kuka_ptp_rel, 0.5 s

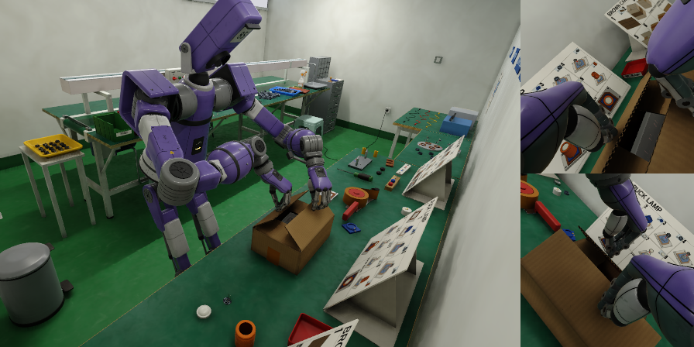R joints 86 27 -87 122 33 -83 74, 416 32 958, 0 0 -100, 94 34 0, 0, tips 13 45 123, 21 50 125, 5 49 124, -13 50 122. L joints 54 39 -39 109 48 -64 8, 520 107 963, 12 -9 -99, -79 59 -15, 0, tips 13 -48 122, 22 -50 125, 3 -49 124, -12 -51 122. Torso joints 486. Base. Camera 846 -718 1522, -50 73 -46, 79 60 8

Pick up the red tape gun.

R: PTP_REL {A1 5.72, A2 -2.75, A3 6.12, A4 -2.56, A5 8.80, A6 -3.46, A7 -3.44}
R: GRIP(83.5)
R: SET_thumb({thumb_x -4.4, thumb_y -75.1, thumb_z 16.6})
R: SET_index({index_x 1.8, index_y 66.8, index_z 9.3})
R: SET_middle({middle_x -0.8, middle_y 54.4, middle_z 6.2})
R: SET_ring({ring_x 0.2, ring_y 47.9, ring_z -0.1})
L: PTP_REL {A1 6.59, A2 4.74, A3 3.93, A4 -1.63, A5 3.10, A6 -9.81, A7 7.79}
L: GRIP(56.3)
L: SET_thumb({thumb_x -3.4, thumb_y 61.2, thumb_z 15.8})
L: SET_index({index_x 2.7, index_y -50.6, index_z 9.7})
L: SET_middle({middle_x -1.1, middle_y -39.1, middle_z 6.0})
L: SET_ring({ring_x -0.4, ring_y -31.3, ring_z 0.2})
